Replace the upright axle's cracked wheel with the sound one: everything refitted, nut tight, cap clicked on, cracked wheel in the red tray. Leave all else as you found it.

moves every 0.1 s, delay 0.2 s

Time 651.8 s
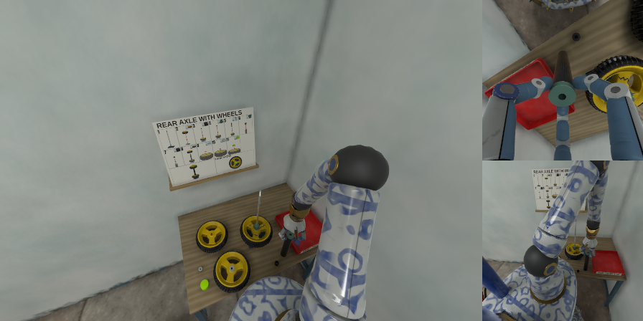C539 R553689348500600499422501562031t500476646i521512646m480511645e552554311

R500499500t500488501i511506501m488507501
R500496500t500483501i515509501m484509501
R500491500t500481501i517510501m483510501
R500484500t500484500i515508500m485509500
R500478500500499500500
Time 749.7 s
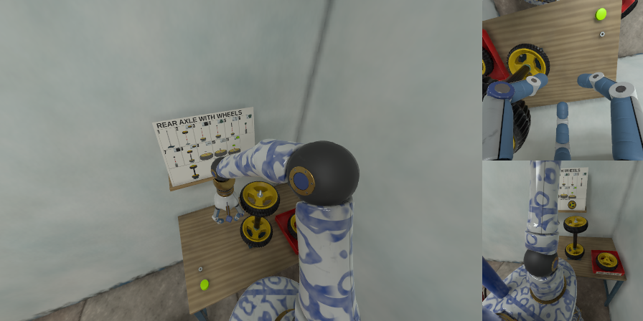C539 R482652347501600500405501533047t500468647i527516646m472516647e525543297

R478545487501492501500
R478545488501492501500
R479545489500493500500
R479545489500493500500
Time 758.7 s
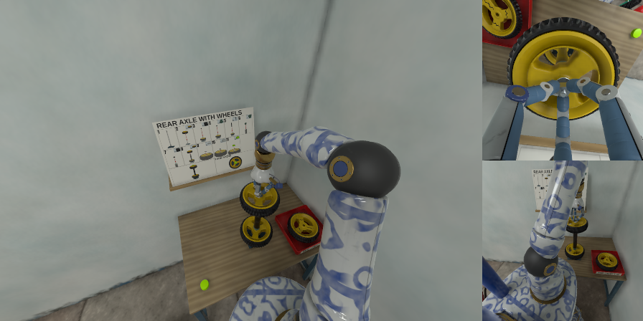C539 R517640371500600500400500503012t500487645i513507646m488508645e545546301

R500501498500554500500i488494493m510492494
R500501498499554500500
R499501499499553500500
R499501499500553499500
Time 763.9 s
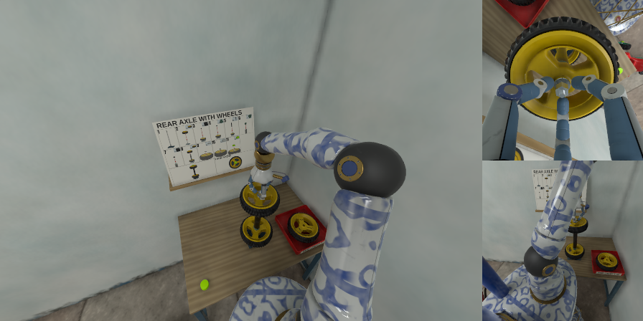C539 R517640371500600500427500432028t500478647i520511647m481511647e549547302

hold
hold
hold
R500500500500496500500t500504500i497498500m502498500
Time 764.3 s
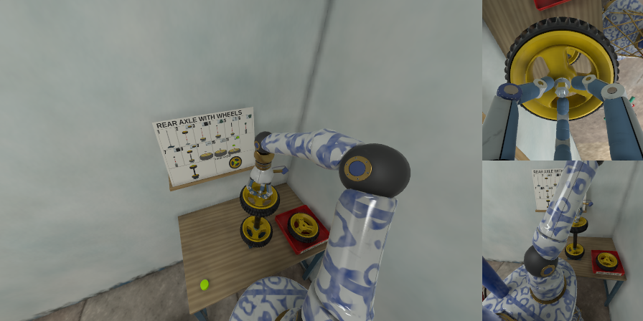C539 R517640371500600500460500408028t500478647i520511647m481511647e552549304

R500500500500492501500t500506500i495497500m504497500
R500500500500494501500t500506500i495497500
R500500500500498500500t500506500i495497500m505497500
Rt500506500i495497500m505497500
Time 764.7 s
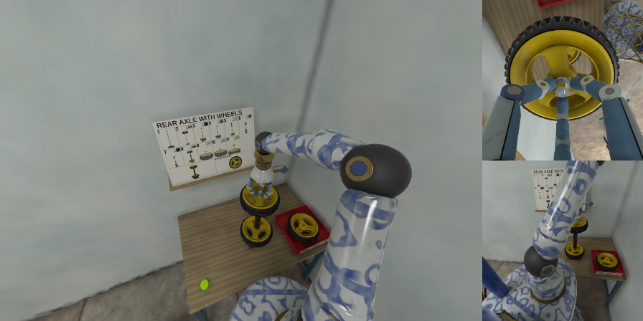C539 R517640371499600500466500406021t500482647i517509647m483510647e553549304

Rt500501500i495497500
Rt500500499i499500499m505497500
R500500500500504500500t500506497i495497497m504498497
R500500500500522500500t500511496i491495495m508496495
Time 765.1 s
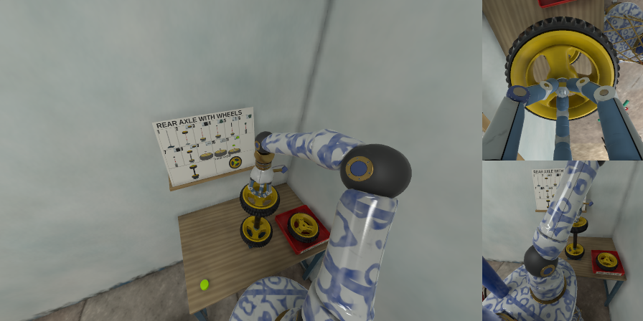C539 R517640371500600500467500406014t500484648i513507648m487507647e553549304

R500500500500542500500t500512495i488493493m510494493
R500500499500552500500t500510496i489494494m509494495
R499500499500554499500t500510495i488493493m510493494
R499499500499554499500t500511495i487493493m511492494
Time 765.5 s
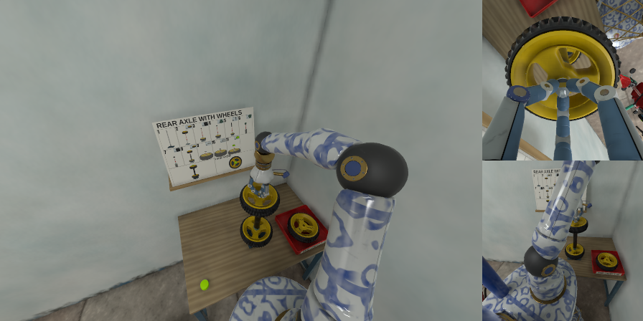C539 R517640371500600500438500421012t500486647i513507647m488508646e551548303

R500499500500554500500m512492493
R500500499500554500500t500512494
R500500499500553500500
R500500500500553499500
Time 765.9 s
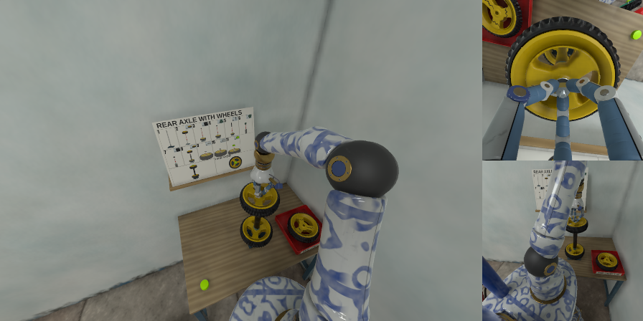C539 R517640371500600500400500501012t500486647i512507647m488507646e545546301

R499500500500554499500e493499499
R499500500500554500500
R500500500500554500500
R500500500500553500500
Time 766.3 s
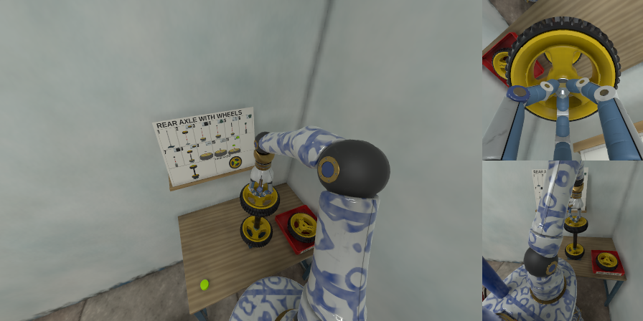C539 R517640371500600500432500573011t500486647i512507647m488507646e540545300

R500500500500553500500
R500500500500554499500
R500500500500554499500
R500500500500554499500
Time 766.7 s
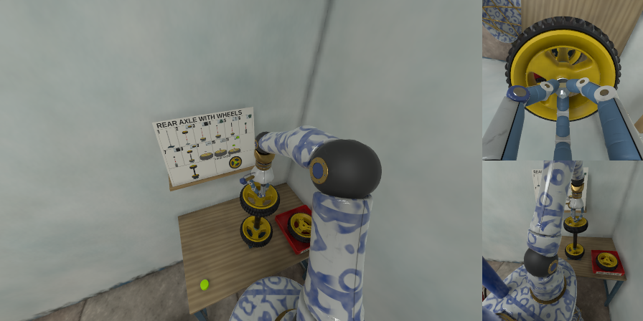C539 R517640371500600500505500600011t500487647i512507647m488507646e537544300

R500500500500554500500
R500500500500554500500
R500500500500554499500
R500500500500553499500
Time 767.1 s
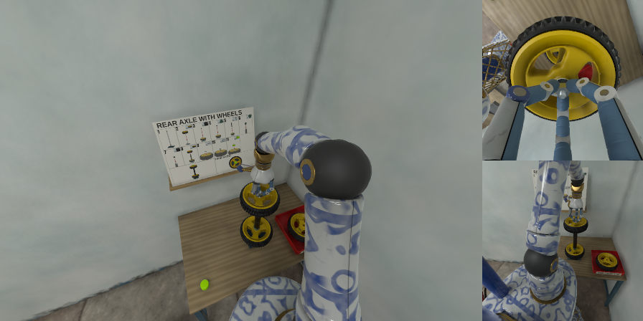C539 R517640371499600500576501565011t500487647i512507647m488507646e532544299

R500500500500554499500t500511495i487492493m511491493
R500500499500554499500
R500500500500554499500
R500500500500553499500
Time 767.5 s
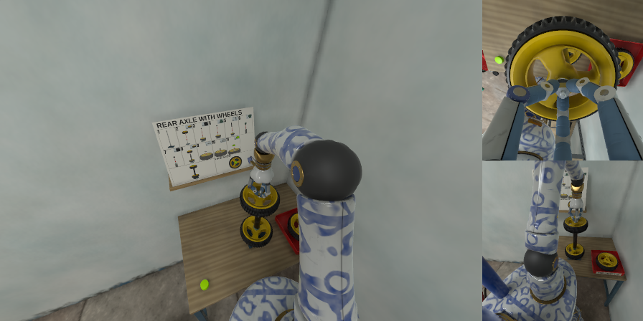C539 R517640371500600500599500489012t500486647i512507647m488507646e529544298

R500500499500550499500
R500500499500531499500
R500500500500511500500
hold
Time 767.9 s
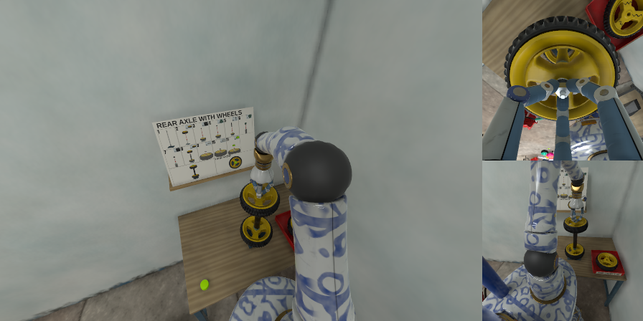C539 R517640371500600500566500425012t500486647i512507647m488507646e525544298

hold
R500500499500502500500t500506498i493496497m506495497
R500500499500505500500t500499500i500499500m501500500
R500500500500504500500i501500500m499501500
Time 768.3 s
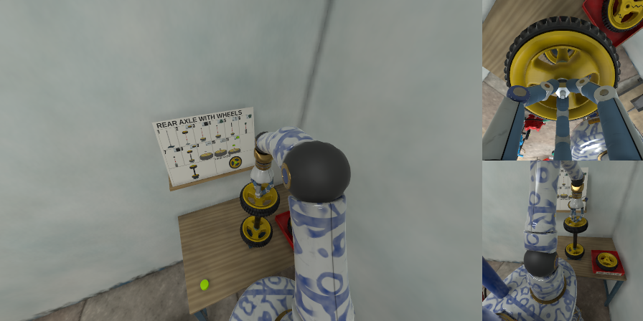C539 R517640371500600500562500422012t500486647i512507647m488507646e525544298

Rt500499500i501501500m498501500
Rt500498499i501502499
R500500500500496500500t500497500i502502500m497501500e504499500
R500500500500476500500t500493500i506504500m494503500e507499501
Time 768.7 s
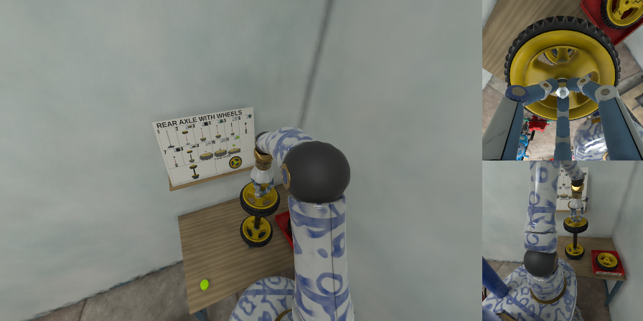C539 R517640371499600500559500419015t500484647i514507647m487508647e524544298

R500500500500454500500t500494500i505503500
R500500500500444501500
R500499499500442501500
R501499500500442501500
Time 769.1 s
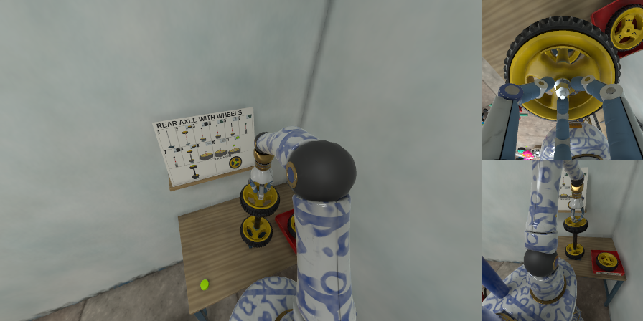C539 R517641371500600500589500454027t500478647i519511647m481511647e527544298

R500500500500442501500
R500500500500442501500
R500500500500442501500
R500500500500443500500
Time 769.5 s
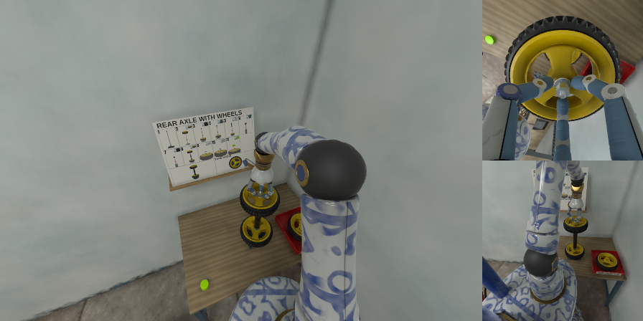C539 R517640371500600500592500539029t500477647i520511647m480511647e530544299

R500500500500443500500
R500500500500442501500
R500500500500442501500
R500500500500442501500
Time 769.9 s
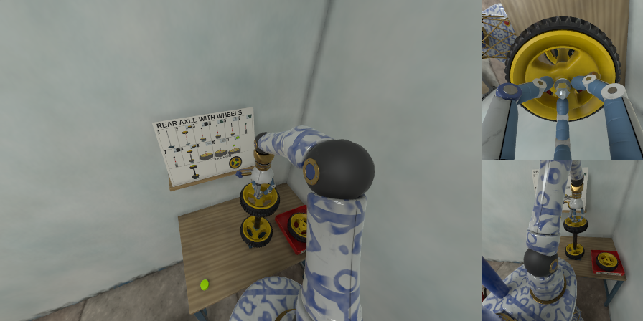C539 R517640371500600500530500595029t500477647i520511647m480511647e534544299

R500499499500442500500e513502503
R500499499500442500500
R500500500499442500500
R500500500499442500500
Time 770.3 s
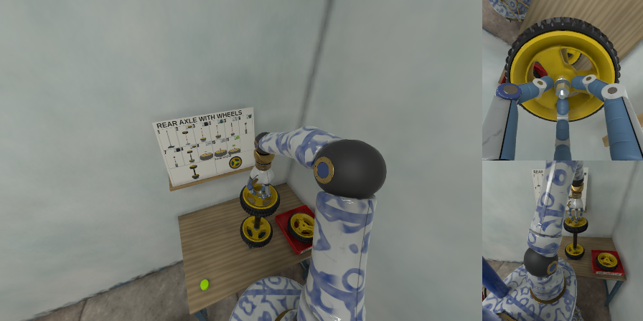C539 R517640371500600500446500584029t500477647i520511647m480511647e538544300

R500500501500443501500
R500500500500443501500
R500500500500442501500
R500499500500442501500
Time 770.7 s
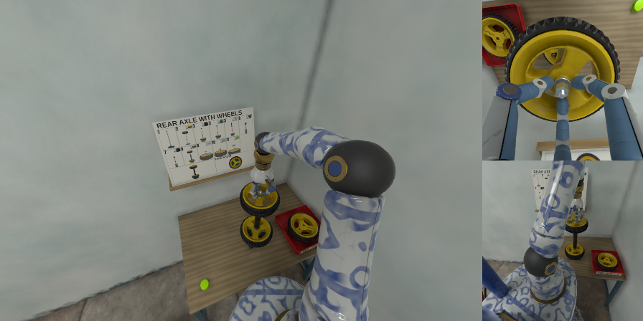C539 R517641371500600500401500513029t500477647i520511647m480511647e543546301

R500500500500442500500
R500500500501442500500
R501500500500447501500
R501500499500466500500
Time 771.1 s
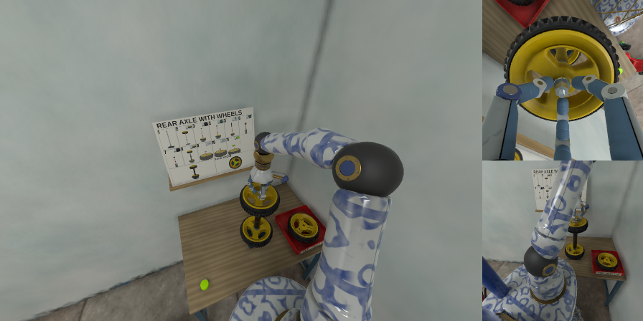C539 R517641371500600500426500432029t500477647i520511647m480511647e549547303

R500500500500488500500
hold
hold
R500499500500496500500t500504500i497498500m503498500
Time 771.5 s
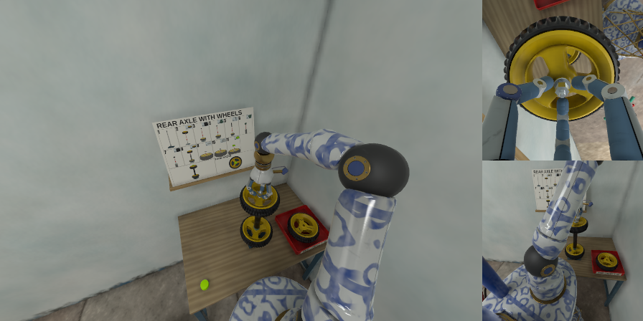C539 R517641371500600500460500408029t500477647i520511647m480511647e552549304

R500499500500493500500t500506500i495497500m504497500
R500500500500495500500t500506500m504497500
Rt500506500i495497500m505497500
Rt500506500i495497500m505498500
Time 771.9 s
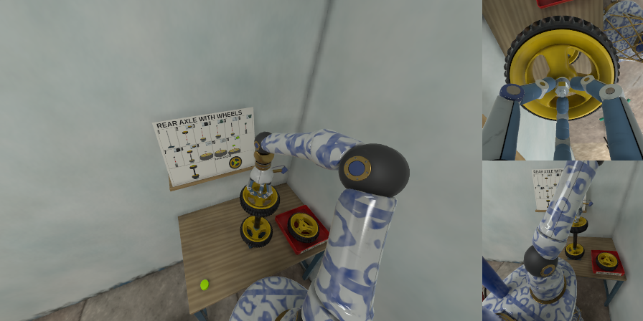C539 R517640371500600500465500406022t500481647i517509647m483510647e553549304

Rt500502500i495497500m505498500
Rt500500499i499499499m505497500
R500500500500504500500t500504498i497498498m502499499
R500500500500523500500t500509497i492496496m506497497e497499498
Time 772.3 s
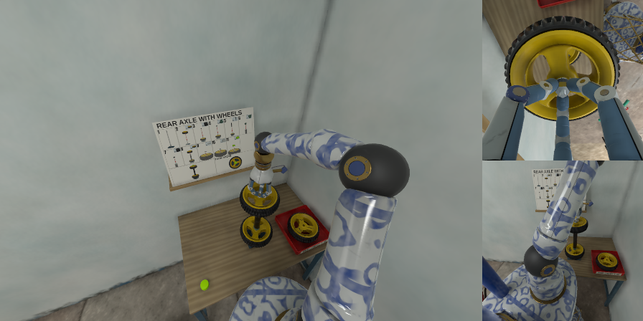C539 R517640371500600500466500406014t500484648i513508648m487507647e553549304

R501500500500542500500t500512496i487493494m510494494
R500500500500551500500t500510496i488494494m509494494
R500500499500554499500t500510495i488493493m510493493
R500500499500554499500t500511495i487492493m511492493
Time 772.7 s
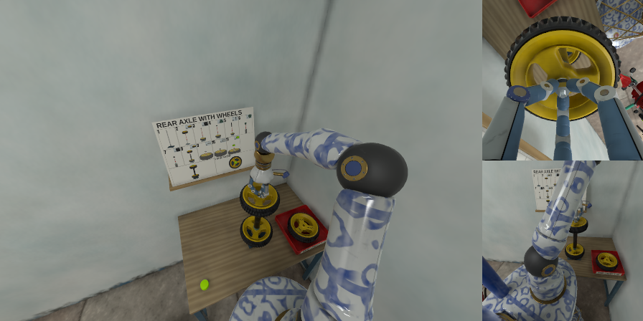C539 R517640371499600500430500428012t500486647i512507647m488508647e551548303

R500500500500554500500t500512494i487492492m512492492
R500499500500554500500m512492493
R500499500500554499500i487492493
R500500499500553499500
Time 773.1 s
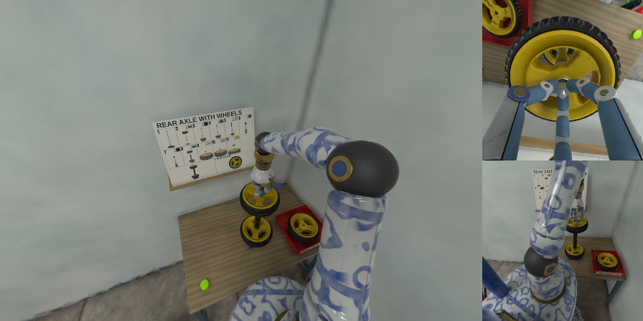C539 R517640371499600500400499501012t500486647i512507647m488507646e545546302

R500500499500553500500
R500500500500554500500
R500500500500554500500
R500500500500554499500
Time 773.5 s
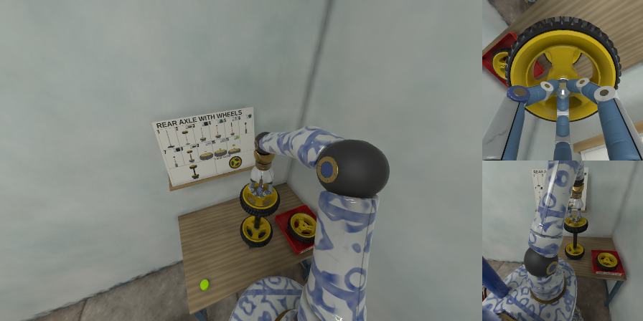C539 R517640371500600500432500573012t500487647i512507647m488507646e540545300

R500500500500554499500
R500500500500554500500
R500500500500553500500e495499499
R500500500500553499500
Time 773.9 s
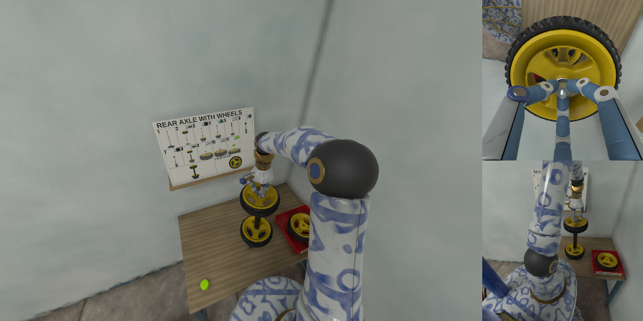C539 R517640371500600500506500600012t500486647i512507647m488507646e536544300

R500500500500554499500
R500500500500554499500
R500500500500554499500
R500500500501554499500
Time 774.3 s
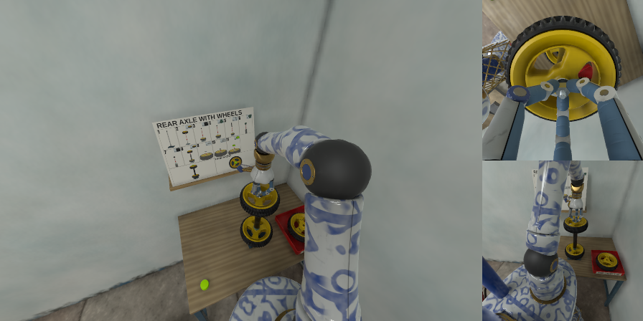C539 R517640371500600500570500572012t500486647i512507647m488507646e533544299

R500500500501553499500
R500500500500553500500
R501500500500554500500
R501500500500554499500
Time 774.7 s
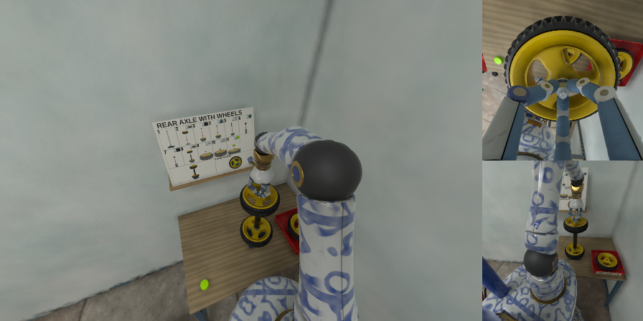C539 R517641371500600500599500489012t500486647i512507647m488507646e529544298

R500500500500550499500
R500500500500531499500
R501500500500511500500
Rt500509496i489492494m511492494
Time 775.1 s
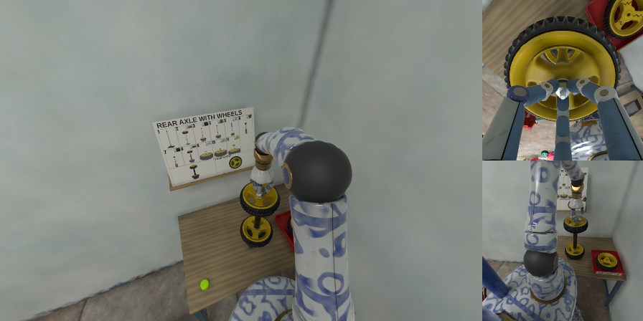C539 R517641371500600500566500425011t500486647i512507647m488507646e525544298

Rt500508497i491493495m509493495
Rt500506497i493495496m507495496
R500500500500503500500t500502499i497498499m503498499
R500500500500505500500t500500499i500501500m500501500
Rt500499500i501501500m499501500
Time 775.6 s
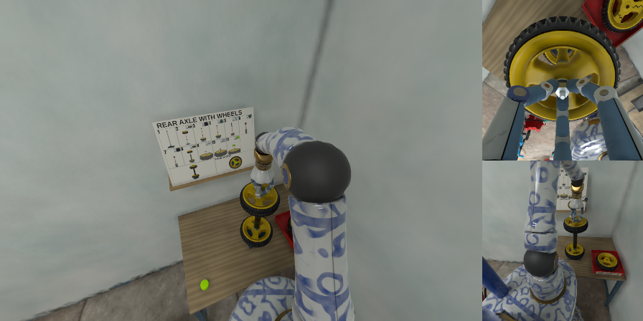C539 R517641371500600500563500422012t500486647i512507647m488507647e525544298

R500500500500501500500t500499500i501501500m498501500
Rt500498500i502501500
R500500500500496500500t500494499i505503499m495502499
R500500500500476500500t500493499i506503499m494503499
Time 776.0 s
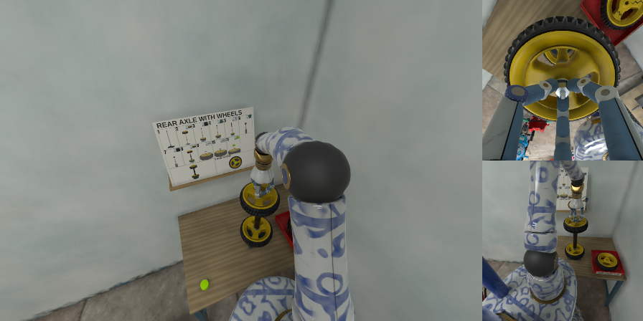C539 R517640371500600500559500419016t500484647i514508647m486508647e525544298

R500500500500454500500m495502500
R500500500500444500500t500498500
R500500500500442501500e512500502
R500500499500442501500
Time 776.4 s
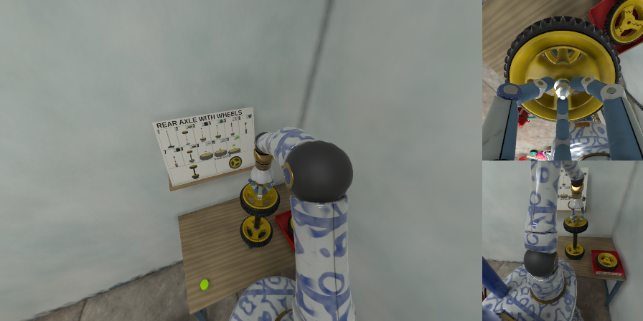C539 R517641371500600500583500444028t500477646i519511646m481511646e526544298

R500499500500442501500
R500499500500442500500
R500500500500443500500
R500500500499442501500
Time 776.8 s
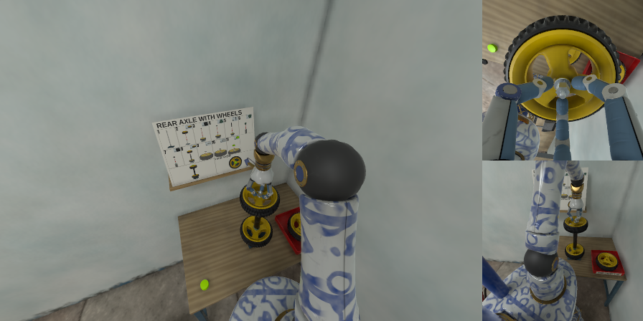C539 R517640371500600500596500528029t500477647i520511646m480511647e530543298

R500500500499442501500
R500500500500442501500
R500500500500442500500
R500500500500442500500
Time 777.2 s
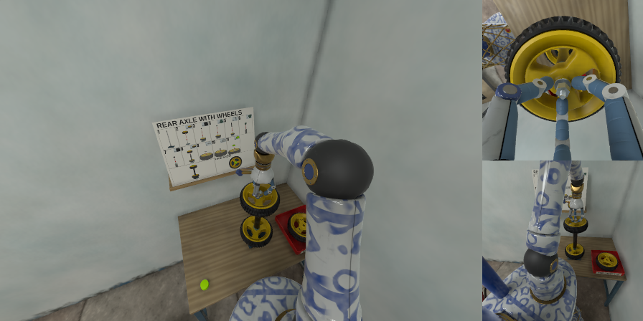C539 R517641371500600500541500591029t500477647i520511646m480511647e534544299

R500500500500442501500
R500500499500443501500e514502503
R500500499500443500500
R500500500500442500500
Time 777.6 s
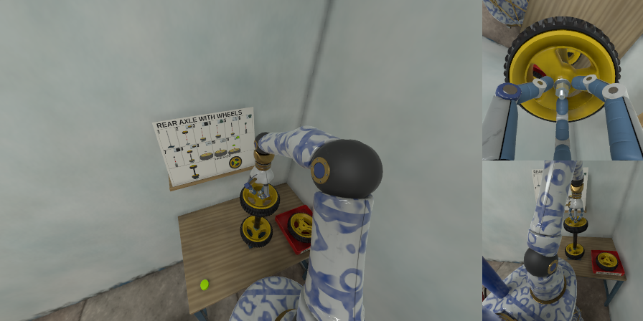C539 R517641371500600500456499590029t500477647i520511646m480511647e538544300

R500499500500442500500
R500499500500442500500
R500500500500442500500
R500500500500442500500
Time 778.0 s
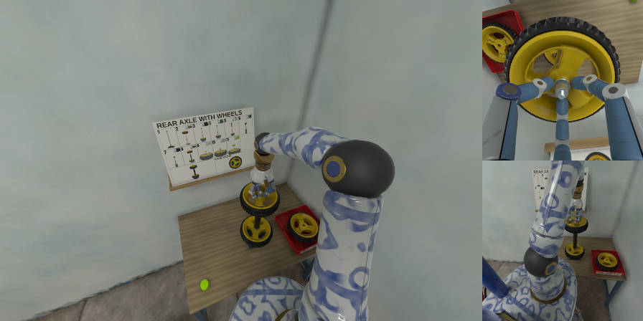C539 R517641371500600500403500524029t500477647i520511646m480511647e543545301

R500500500500443500500
R500500500499443501500
R500499500500446501500
R501500500500466500500e512505503
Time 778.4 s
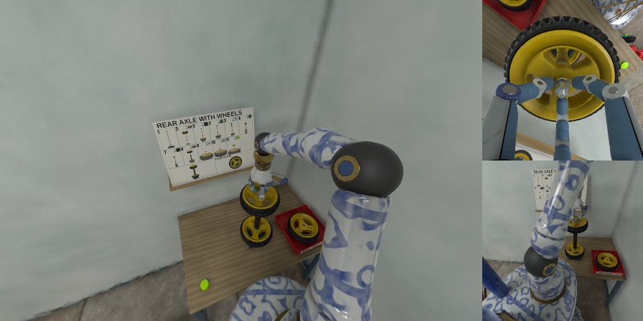C539 R517641371500600500419500441029t500477647i520511646m480511647e548547302

R500500500500488500500
hold
hold
R501499499500497500500t500503500i498499500m503499500
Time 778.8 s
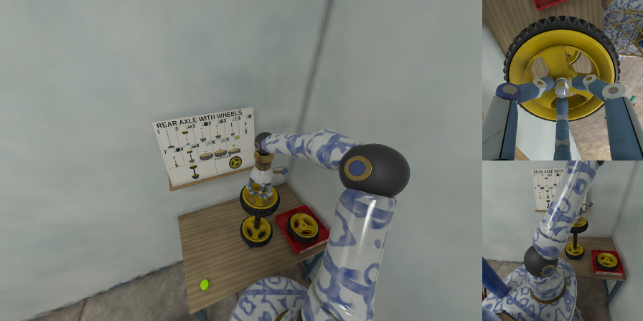C539 R517641371500600500460500409029t500477647i520511646m480511647e553549304

R501499500500493500500t500505500i496498500m505498500
Rt500505500
R500500500t500505500i496498500m505497500
Rt500505500i496498500m505497500
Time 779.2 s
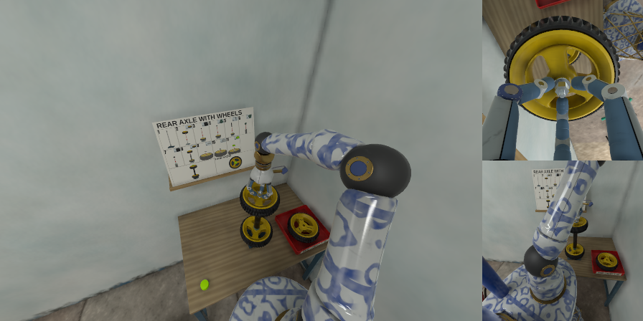C539 R517640371500600500464500407025t500480647i519511646m482510647e553549304

Rt500505500i496498500m505497500
Rt500500499i496498500m505497500
R500500499500503500500t500499499i496497500m501499499
R500500499500522499500t500504498i497498498m504497497
